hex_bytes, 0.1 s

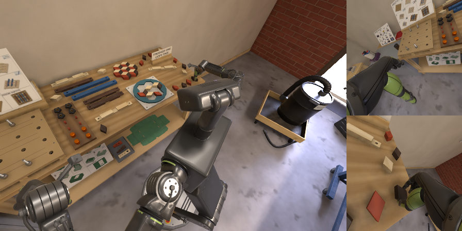R 310 859 1104, 0 100 0, 5 0 100, 17, tips 15 24 124, 15 70 125, 7 43 73, -10 40 65, -21 40 58. L -311 604 104, -1 100 0, 96 1 -28, 96, tips 15 12 123, 21 -106 124, 4 -106 125, -13 -107 122, -28 -104 102. Base. Camera 889, 11 79 61, 99 -14 0

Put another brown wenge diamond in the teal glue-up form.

80A8017987E980981AFCB8008008008008008008008008008008007F08078007F08027FC801800800800000800800800800800800800800800800800800800800800800800800
